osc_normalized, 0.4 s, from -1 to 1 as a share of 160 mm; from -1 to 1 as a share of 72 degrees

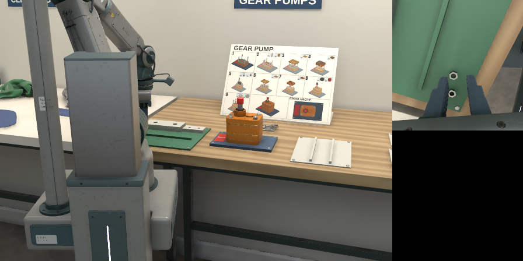R 343 -15 56, 0 0 -100, -99 -14 0, 23. Camera -1068 -212 492, 95 2 -31, 2 -100 -1

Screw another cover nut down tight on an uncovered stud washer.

[0.005, 0.068, -0.112, -0.005, 0.001, 0.033, 0.58]
